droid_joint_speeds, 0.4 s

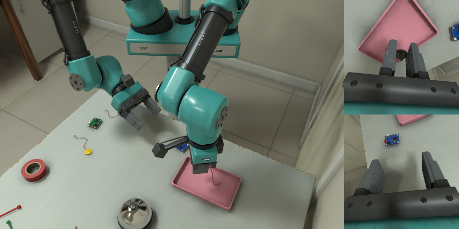R joints 5 47 107 103 35 20, 622 -82 73, 52 72 -47, 81 -59 -1, 63. L joints -16 64 66 -23 57 -51, 776 69 74, 1 0 -100, -98 -18 -1, 19. Camera 1184 35 666, -70 -6 -71, -7 100 -1

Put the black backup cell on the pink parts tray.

[0.00, 0.00, 0.00, 0.00, 0.00, 0.00, 0.33, 0.03, 0.12, 0.04, -0.05, -0.16, 0.05, 0.85]
